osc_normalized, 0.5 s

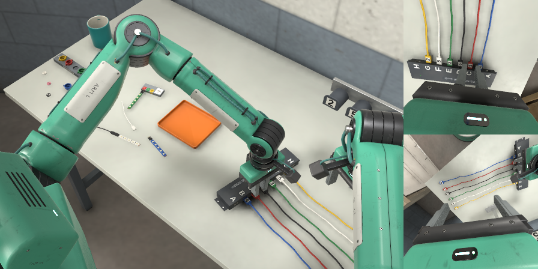R 645 -76 316, 0 0 -100, 0 100 0, 110. L 600 169 60, -1 0 -100, -98 -18 1, 19. Camera 212 -392 1096, 24 59 -77, 90 -42 -4

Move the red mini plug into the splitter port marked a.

[0.000, 0.000, 0.000, 0.000, 0.000, 0.000, -1.00, -0.016, 0.036, -0.046, 0.003, -0.017, 0.028, 0.65]
